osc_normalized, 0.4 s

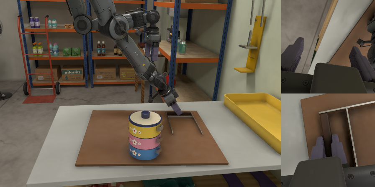R 534 -140 30, 55 -17 -82, -30 -95 0, 17. L 457 74 275, 0 0 -100, 0 -100 0, 94. Base. Camera -35 -1092 560, 33 87 -37, 94 -34 3

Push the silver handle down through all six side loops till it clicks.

[-0.025, -0.023, 0.247, 0.042, -0.014, -0.013, 0.99, 0.000, 0.000, 0.000, 0.000, 0.000, 0.000, -1.00, 0.000, 0.000, 0.000]
